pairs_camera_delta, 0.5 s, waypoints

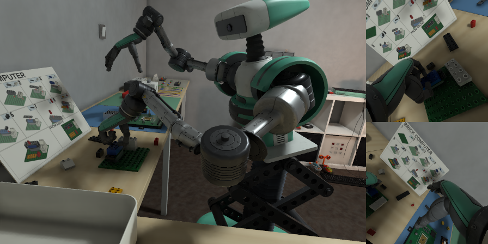R -225 -204 880, -7 95 31, -99 -2 -15, 96, tips 15 -12 123, 21 106 124, 4 106 125, -13 107 122, -28 104 102. L -226 84 759, -3 94 33, 99 7 -10, 8, tips 18 -31 105, 18 -63 107, 6 -45 63, -10 -43 56, -22 -42 51. Base. Camera 379, 6 -95 -31

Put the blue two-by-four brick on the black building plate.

R: position x=-3 y=+1 z=+0 rotation rx=+0.0 ry=+0.0 rz=-0.1 | L: position x=+1 y=+0 z=+0 rotation rx=+0.1 ry=-0.3 rz=+2.2 grip=-8 thumb thumb_x=+1 thumb_y=-10 thumb_z=-3 index index_x=+2 index_y=+10 index_z=-3 middle middle_x=+0 middle_y=+0 middle_z=+0 ring ring_x=+0 ring_y=+0 ring_z=+0 little little_x=+0 little_y=+0 little_z=+0 | base forward=+0 left=+0 turn_left=+0.0
